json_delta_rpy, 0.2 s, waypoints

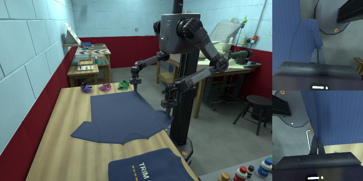R 298 -237 824, 0 0 -100, 100 -3 0, 4. L 195 250 824, 0 -1 -100, -100 3 0, 3. Base. Camera 716 1086 1463, -28 -86 -42, -95 31 0

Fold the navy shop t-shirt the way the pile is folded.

{"right": {"position": {"x": -34.9, "y": 1.7, "z": -0.5}, "rotation": {"roll": 0.3, "pitch": 0.2, "yaw": -0.3}, "grip": 0.00}, "left": {"position": {"x": -34.0, "y": 0.6, "z": 0.3}, "rotation": {"roll": 0.2, "pitch": 0.1, "yaw": 0.4}, "grip": 0.00}, "base": {"forward": -0.2, "left": -0.3, "turn_left": 0.0}}
